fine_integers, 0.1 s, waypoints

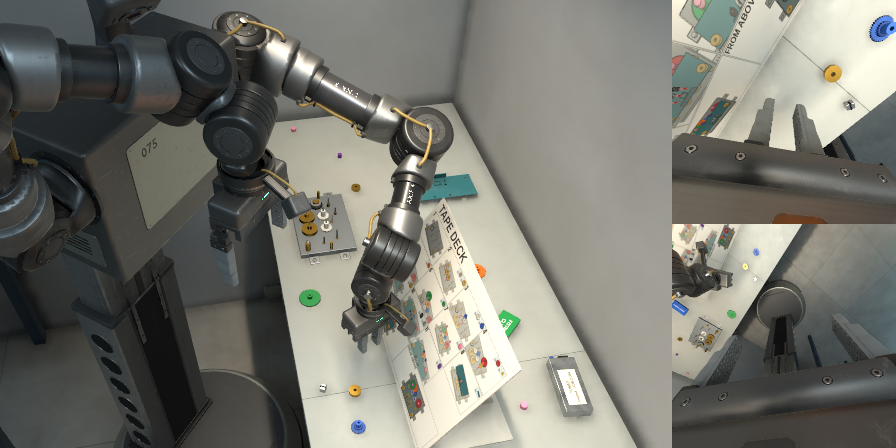R 364 -130 554, 0 0 -100, 0 -100 0, 110. L 442 106 78, 0 0 -100, -45 -89 0, 24. Base. Camera 746 -619 1231, -33 62 -72, 88 48 1
36394,-12995,55414,-31416,15,-13,11000,44213,10612,7754,-30551,7211,64,2419,0,0,0

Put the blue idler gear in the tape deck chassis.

36426,-13063,55395,-31411,14,-7,11000,46994,2746,6552,-30544,7223,70,2419,25,0,-3
